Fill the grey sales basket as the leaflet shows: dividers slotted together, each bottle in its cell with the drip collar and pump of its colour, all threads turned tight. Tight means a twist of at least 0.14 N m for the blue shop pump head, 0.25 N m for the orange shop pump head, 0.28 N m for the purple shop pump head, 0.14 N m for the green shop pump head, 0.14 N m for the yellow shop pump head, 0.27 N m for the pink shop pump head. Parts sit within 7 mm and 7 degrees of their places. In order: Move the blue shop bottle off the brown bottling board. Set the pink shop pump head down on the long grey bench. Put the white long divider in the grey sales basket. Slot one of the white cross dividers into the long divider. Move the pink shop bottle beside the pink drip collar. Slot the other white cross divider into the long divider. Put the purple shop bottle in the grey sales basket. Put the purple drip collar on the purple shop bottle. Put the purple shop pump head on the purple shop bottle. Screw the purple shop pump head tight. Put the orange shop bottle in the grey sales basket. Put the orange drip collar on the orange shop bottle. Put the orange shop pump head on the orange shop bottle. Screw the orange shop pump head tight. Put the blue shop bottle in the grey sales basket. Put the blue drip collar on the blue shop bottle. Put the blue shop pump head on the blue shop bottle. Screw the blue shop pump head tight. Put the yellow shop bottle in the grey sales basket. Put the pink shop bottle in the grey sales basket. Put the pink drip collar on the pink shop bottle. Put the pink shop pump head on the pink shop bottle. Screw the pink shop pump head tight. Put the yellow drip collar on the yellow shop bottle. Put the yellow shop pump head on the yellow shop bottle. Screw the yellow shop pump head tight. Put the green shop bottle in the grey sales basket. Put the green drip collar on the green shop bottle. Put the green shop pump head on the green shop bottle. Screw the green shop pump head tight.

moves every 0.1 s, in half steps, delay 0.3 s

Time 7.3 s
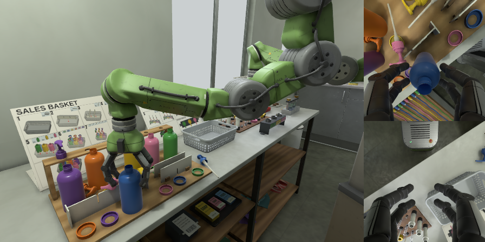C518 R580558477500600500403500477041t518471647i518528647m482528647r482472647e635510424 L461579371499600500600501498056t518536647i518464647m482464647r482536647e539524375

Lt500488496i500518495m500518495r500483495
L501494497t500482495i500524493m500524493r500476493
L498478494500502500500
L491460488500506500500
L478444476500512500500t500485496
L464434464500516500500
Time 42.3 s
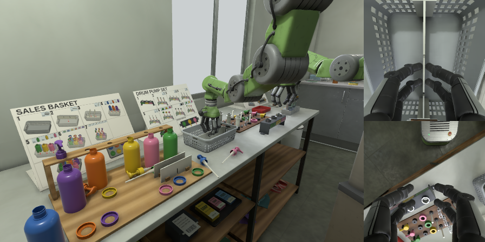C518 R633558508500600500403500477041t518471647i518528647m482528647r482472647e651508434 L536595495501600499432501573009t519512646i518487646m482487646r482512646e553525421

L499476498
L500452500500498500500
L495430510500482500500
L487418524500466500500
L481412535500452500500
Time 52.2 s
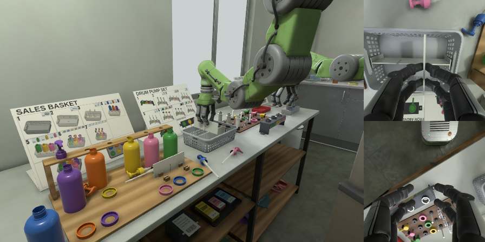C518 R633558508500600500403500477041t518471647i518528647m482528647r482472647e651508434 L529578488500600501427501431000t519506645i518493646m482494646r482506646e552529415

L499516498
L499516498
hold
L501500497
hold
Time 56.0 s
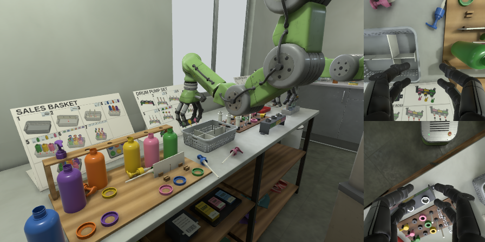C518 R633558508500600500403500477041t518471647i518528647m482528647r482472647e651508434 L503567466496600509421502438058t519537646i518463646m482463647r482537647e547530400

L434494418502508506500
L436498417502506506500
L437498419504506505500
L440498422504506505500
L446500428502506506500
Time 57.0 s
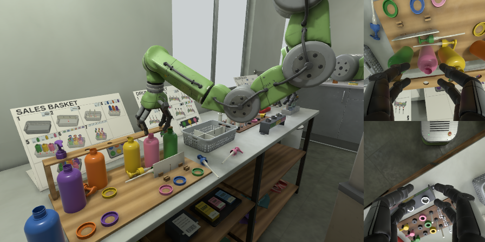C518 R633558508500600500403500477041t518471647i518528647m482528647r482472647e651508434 L470564428490598517414501448058t519537646i518463646m482463647r482537647e541530387

hold
hold
hold
hold
L504498499
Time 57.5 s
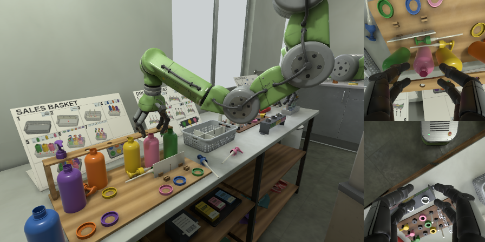C518 R633558508500600500403500477041t518471647i518528647m482528647r482472647e651508434 L470565428490598516415500448058t519537646i518463646m482463647r482537647e542530387

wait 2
L502498499
hold
L501510502
L500532506
L497548510
L495556510
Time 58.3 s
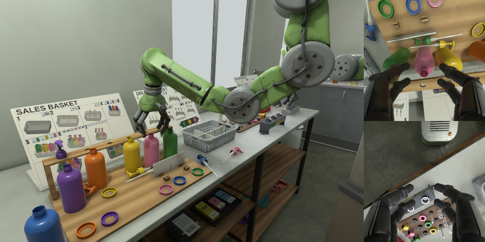C518 R633558508500600500403500477041t518471647i518528647m482528647r482472647e651508434 L470565428490598516415500448058t519537646i518463646m482463647r482537647e542531387

L496550508
L498536505
L501520502
hold
hold
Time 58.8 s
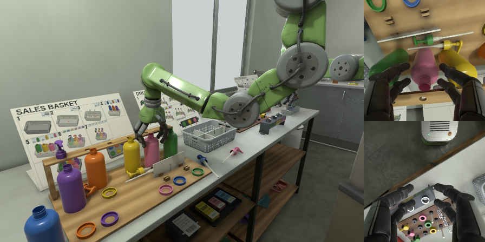C518 R633558508500600500403500477041t518471647i518528647m482528647r482472647e651508434 L468578431490598516414500448058t519537646i518463646m482463647r482537647e542534387

hold
L501500497
hold
Lt500495500i500505500m500506500r500494500
Lt500489500i500511500m500511500r500489500
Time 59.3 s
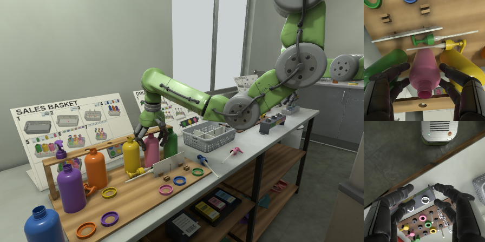C518 R633558508500600500403500477041t518471647i518528647m482528647r482472647e651508434 L468580431490598516415500448058t519537646i518463646m482463647r482537647e542535387

Lt500497500i500505500m500505500r500495500
Lt500492499i500513498m500512498r500488498
Lt500487496i500520494m500520494r500480494
L502498499t500483495i500524493m500523493r500476492
L502488499
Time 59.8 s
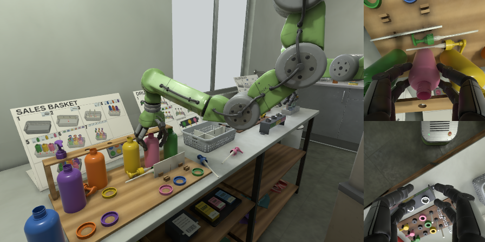C518 R633558508500600500403500477041t518471647i518528647m482528647r482472647e651508434 L468580431490598516415500448048t519532647i518468647m482468647r482531647e542535387

L503468497
L504450494
L507438491r500478494
L507434485
L508434476
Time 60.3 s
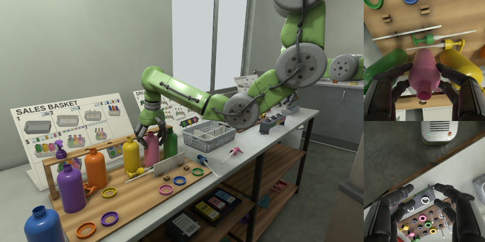C518 R633558508500600500403500477041t518471647i518528647m482528647r482472647e651508434 L468576430490598517415500448043t519530646i518470646m482471646r482529646e542533387

L506450453
L504476424500502500500
L501494404500504500500
L501498397
L502506399499502498500
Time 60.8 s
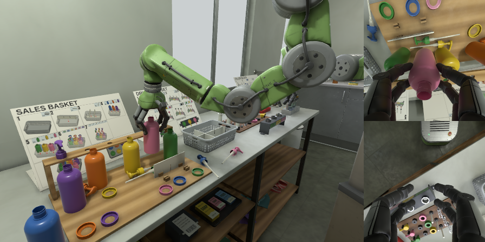C518 R633558508500600500403500477041t518471647i518528647m482528647r482472647e651508434 L470561422489598517414500448043t519530646i518470646m482471646r482529646e543529384

L501518402e514496480
L500536413498502501500e515504484
L501552427498504501500e517512488
L503556450
L501544472
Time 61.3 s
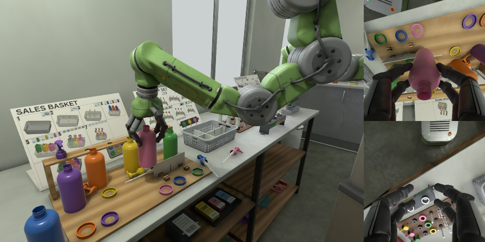C518 R633557508500600500403500477041t518471647i518528647m482528647r482472647e651508434 L470563396490598518413500450043t519530646i518470646m482471646r482529646e548529378

L502526487
L502510495
hold
hold
L502512495
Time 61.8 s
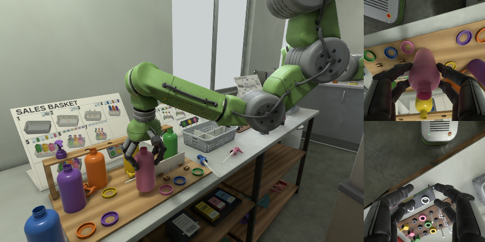C518 R633558508500600500403500477041t518471647i518528647m482528647r482472647e651508434 L469575386491598517412500452043t519530646i518470646m482471646r482529646e550532377

L504524492
L502524495
L501518497
L502510499
hold
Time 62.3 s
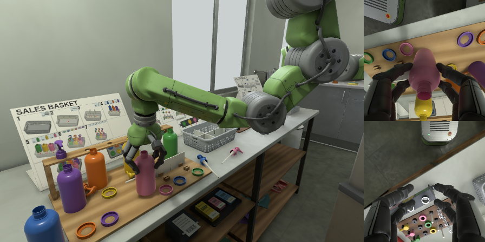C518 R633558508500600500403500477041t518471647i518528647m482528647r482472647e651508434 L470578386491598517412500452043t519530646i518470646m482471646r482529646e551533376

hold
hold
Lt500493498i500512497m500511497r500489497
Lt500501500i500501500m500501500r500499500
Li500499500m500499500r500501500
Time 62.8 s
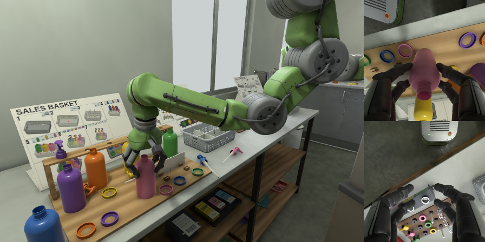C518 R633558508500600500403500477041t518471647i518528647m482528647r482472647e651508434 L470580386490598517412500452047t519531646i518469646m482469646r482531646e551534377

Lt500501500i500498500m500498500r500501500
Lt500501500i500498500m500498500r500501500
Lt500502500i500498500m500498500r500502500
Lt500506500i500495500m500494500r500506500
L501498497m500495500
Lt499503500r500504500
hold
L502486499
L502462499
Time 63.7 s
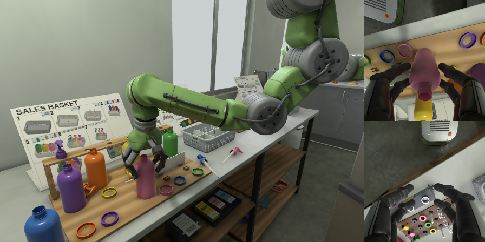C518 R633558508500600500403500477041t518471647i518528647m482528647r482472647e651508434 L470581386490598517412500452057t519537646i518464646m482464646r482537646e551534376

L499440498499498498500
L493426498499494498500
L479430508501480496500
L461450523500456489500
L461472546500440487500
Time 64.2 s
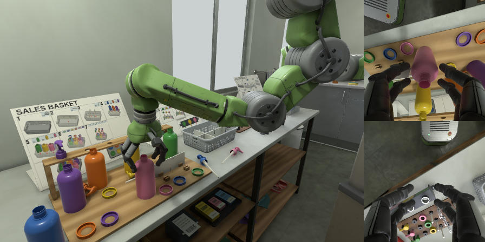C518 R633558508500600500403500477041t518471647i518528647m482528647r482472647e651508434 L469571386491598517413500450058t518537646i518463646m482463646r482537646e549530376

L478488570498434488500
L503496584498434488500
L523496587498434490500
L542496581499434492500
L555498569499434492500
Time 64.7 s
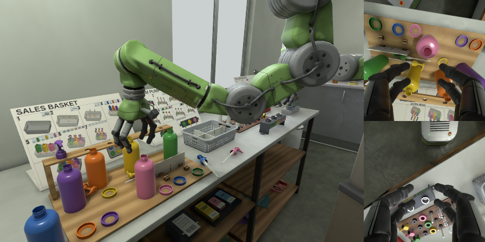C518 R633558508500600500403500477041t518471647i518528647m482528647r482472647e651508434 L462562395493599512441506419058t518537646i518463646m482463646r482537646e538527380

L563506556499434492500
L565518544499434492500
L558538530497434492500
L546560515497434492500
L534572507498436494500
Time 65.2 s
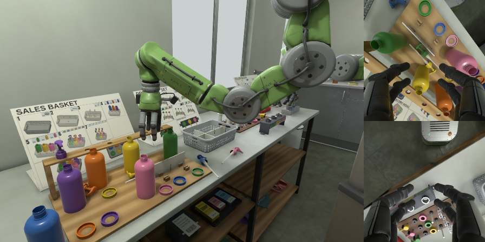C518 R633558508500600500403500477041t518471647i518528647m482528647r482472647e651508434 L475563418496600505507506400058t518537646i518463646m482463646r482537646e544532386

L529574502496438495500
L523564500497452497500
L515546499499474498500
L508526497500490500500
L503508497500496500500
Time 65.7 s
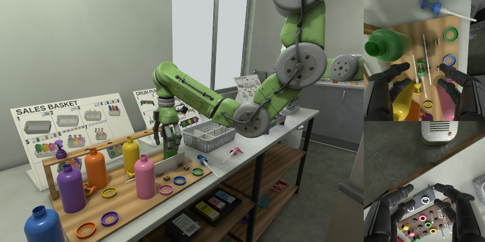C518 R633558508500600500403500477041t518471647i518528647m482528647r482472647e651508434 L486581421499600500563500422058t518537646i518463646m482463646r482537646e551542384

hold
hold
hold
L502500499t500495500i500505500m500505500r500495500
Lt500489500i500511500m500511500r500489500
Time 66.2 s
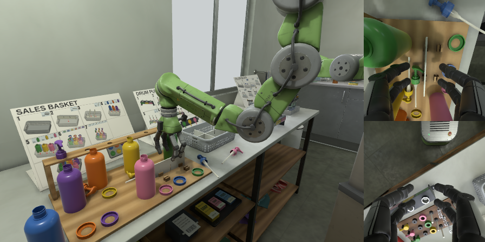C518 R633558508500600500403500477041t518471647i518528647m482528647r482472647e651508434 L487586421500600500569500427058t518537646i518463646m482463646r482537646e551543384

L501500497t500489500i500512500m500512500r500488500
Lt500489500i500512500m500511500r500488500
L501500497t500489500i500512500m500511500r500488500
L503502497t500499500i500503500m500503500r500497500
Lt500494498i500510497m500511497r500490497
L501500497t500497500i500503500m500503500r500497500
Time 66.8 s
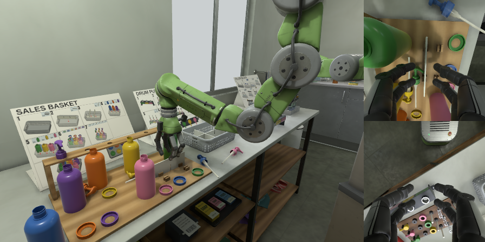C518 R633558508500600500403500477041t518471647i518528647m482528647r482472647e651508434 L487586421500600500569500427028t518522646i518477646m482477646r482523646e552543384

L501500497t500497501i500503501m500503501r500497501
L501504497500502500500t500499502m500500502
L503512497t500497499i500507498m500507498r500493498
L503522497503500501500t500499500i500501500m500501500r500499500
L501524497
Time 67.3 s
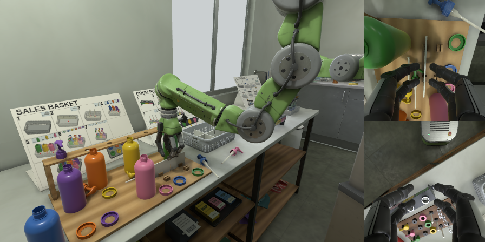C518 R633558508500600500403500477041t518471647i518528647m482528647r482472647e651508434 L487587421500600500568500427019t518518647i518483647m482482647r482517647e552543384

L501522497500500500500i500497501
L501512497
hold
hold
hold
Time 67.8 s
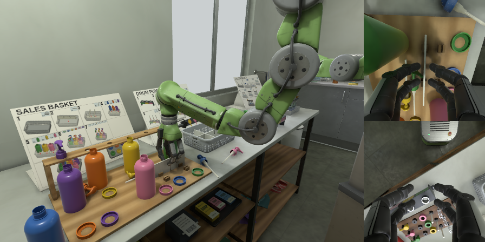C518 R633558508500600500403500477041t518471647i518528647m482528647r482472647e651508434 L487593420500600500568500427017t518517647i518484647m482484646r482516647e553544383

Lt500495500i500505500m500505500r500495500
hold
Lt500495500i500505500m500505500r500495500
Lt500495500i500505500m500505500r500495500
Lt500495500i500505500m500505500r500495500
Lt500495500i500505500m500505500r500495500
Lt500495500i500505500m500505500r500495500
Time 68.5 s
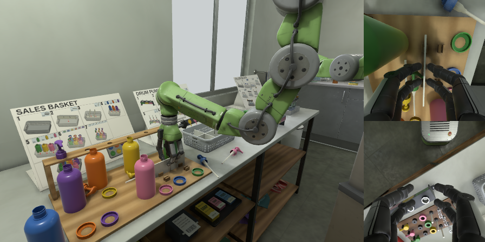C518 R633558508500600500403500477041t518471647i518528647m482528647r482472647e651508434 L487593420500600500568500427007t518512647i518488647m482488647r482511647e553544383

Lt500490495i500515493m500515493r500485493
Lt500480488i500530481m500530481r500471481
Lt500472480i500540469m500539469r500461469
L502486499t500473482i500538471m500538471r500463471
L502464499r500463473
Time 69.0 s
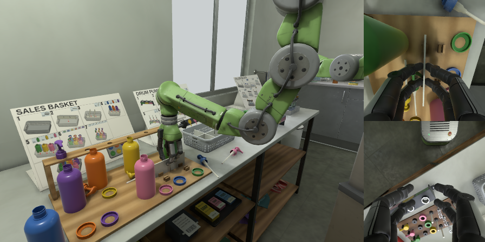C518 R633558508500600500403500477041t518471647i518528647m482528647r482472647e651508434 L487593420500600500568500427000t518507647i518493647m482493647r482507647e553544383

L501444497t500475483m500537472
L501432497
L493422505500506500500
L480414516500514500500
L467408527500522500500
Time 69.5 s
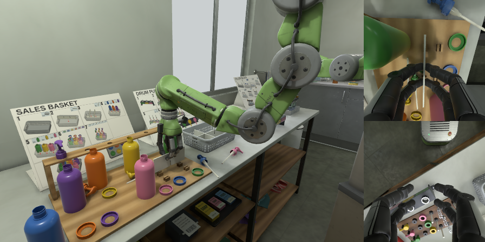C518 R633558508500600500403500477041t518471647i518528647m482528647r482472647e651508434 L487584420500600500568500427000t518506646i518494646m482494646r482506646e551542384

L461406533499528498500
L463408545499532498500
L469414562501534502500
L482434579501534502500
L495458593500534500500
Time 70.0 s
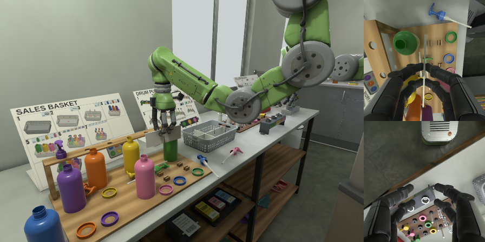C518 R633558508500600500403500477041t518471647i518528647m482528647r482472647e651508434 L480560427500600500553500415000t518506645i518494646m482494646r482506646e540523391

L510476603500534500500
L519490606503532501500
L527496605503530501500
L536498604503530501500
L544498599503530501500
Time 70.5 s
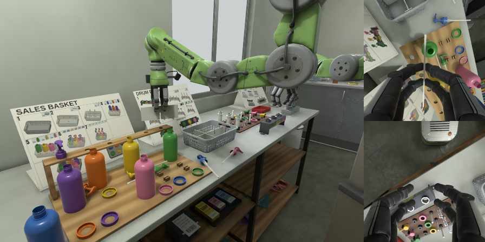C518 R633558508500600500403500477041t518471647i518528647m482528647r482472647e651508434 L477548452501600499523499403000t518506645i518494646m482494646r482506646e531512406

L553498594503530501500
L562498590503530501500
L569498585503530501500
L577498578503530501500
L587498569502530499500
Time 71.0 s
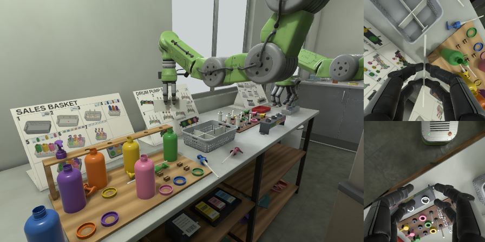C518 R633558508500600500403500477041t518471647i518528647m482528647r482472647e651508434 L488548480500600499495499400000t518506645i518494646m482494646r482506646e532510422

L593498558502530499500
L600498547502530499500
L603506537503532501500
L601520527502534499500
L593542515502534499500
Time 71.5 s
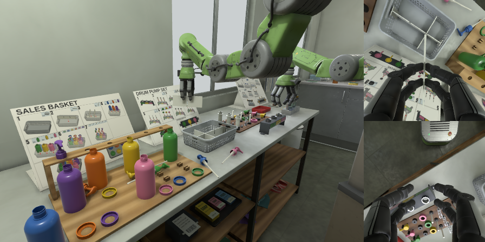C518 R633558508500600500403500477041t518471647i518528647m482528647r482472647e651508434 L511548500500600499466499406000t518506645i518494646m482494646r482506646e541508432

L579566501502532499500
L566580489500530500500
L553584483500528500500
L539576484501522497500
L521556488501514497500
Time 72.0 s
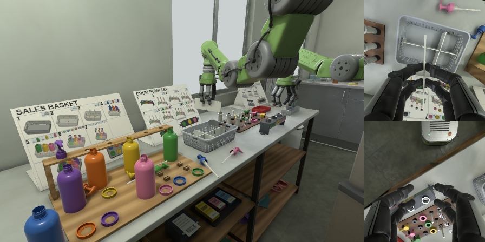C518 R633558508500600500403500477041t518471647i518528647m482528647r482472647e651508434 L536559505499600500439499421000t518506645i518494646m482494646r482506646e553518431

L510532492502506499500
L503512497
hold
hold
hold
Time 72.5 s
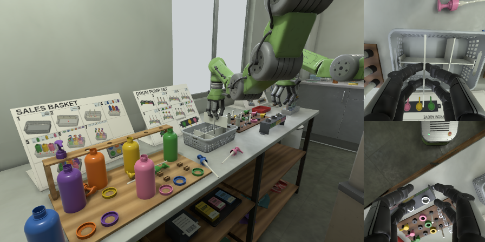C518 R633558508500600500403500477041t518471647i518528647m482528647r482472647e651508434 L543575502500600500428500431000t518506645i518494646m482494646r482506646e556524426

hold
hold
L499498496
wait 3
L499506498
L501514496
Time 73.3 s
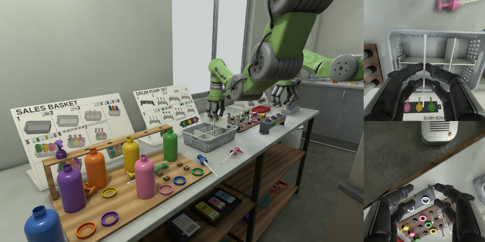C518 R633558508500600500403500477041t518471647i518528647m482528647r482472647e651508434 L543575502500600500428500431000t518506645i518494646m482494646r482506646e556524426

L501518496
L501518496
L499518498
L499518498
L501516497
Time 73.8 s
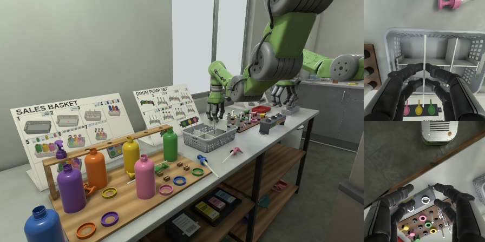C518 R633558508500600500403500477041t518471647i518528647m482528647r482472647e651508434 L543579502500600500428500431000t518506645i518494646m482494646r482506646e556526426

L501514497
L501510497
hold
hold
hold
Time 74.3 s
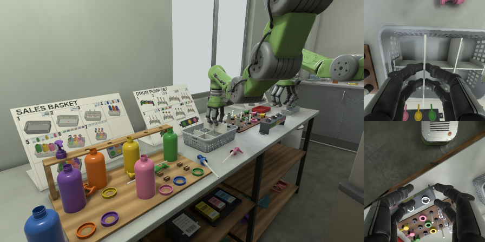C518 R633558508500600500403500477041t518471647i518528647m482528647r482472647e651508434 L543583502500600500428500431000t518506645i518494646m482494646r482506646e556527425

L499508498
L499520498
L501522496
L501520496
L499522498
L499526498
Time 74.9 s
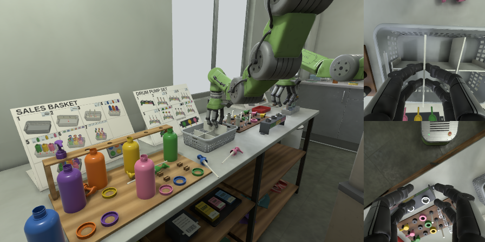C518 R633558508500600500403500477041t518471647i518528647m482528647r482472647e651508434 L543587502500600500428500431000t518506645i518494646m482494646r482506646e556527425

L501524497
L501522497t500475484m500538471r500464473
L501514497
hold
hold
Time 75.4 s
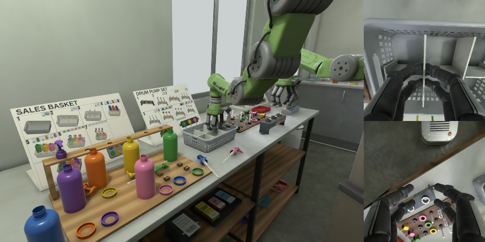C518 R633558508500600500403500477041t518471647i518528647m482528647r482472647e651508434 L543594502500600500428500431000t518506645i518494646m482494646r482506646e556528425

hold
Lt500487493i500521488m500521488r500480489
Lt500500499i500501500m500501500r500499500
Lt500501500i500499500m500499500r500501500
Lt500501500i500499500m500499500r500501500
Lt500501499i500498499m500499499r500501499
Lt500502499i500498499m500498499r500502499
